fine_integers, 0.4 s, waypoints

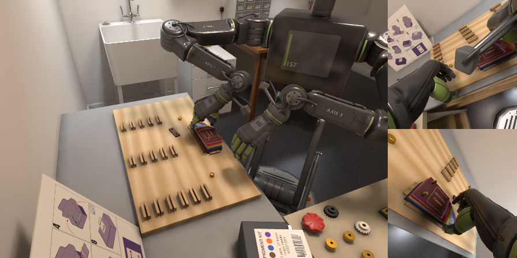R 346 -280 66, -22 -26 -94, 77 -64 0, 43, tips 15 7 124, 15 86 125, 6 44 74, -10 40 66, -21 39 60. L 430 -89 88, -9 -11 -99, -80 61 0, 35, tips 15 -22 125, 21 -71 125, 4 -72 126, -12 -73 122, -27 -75 109. Base. Camera 1046 66 618, -71 -39 -59, -48 88 0
34633,-27958,6593,26774,12503,-4685,4308,1460,684,12447,1494,8631,12549,607,4353,7399,-962,4002,6618,-2118,3905,5985,42981,-8892,8813,13358,-26950,923,3488,1458,-2165,12457,2094,-7149,12525,409,-7159,12579,-1244,-7272,12164,-2721,-7482,10907,0,0,0

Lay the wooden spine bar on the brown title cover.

37718,-32562,13021,29147,13620,-599,4343,1455,696,12449,1499,8659,12547,608,4353,7475,-972,4083,6577,-2108,3906,6015,42961,-8874,8831,13359,-26950,926,3515,1467,-2134,12462,2091,-7180,12566,411,-7153,12583,-1247,-7304,12167,-2714,-7468,10907,-7,-6,4
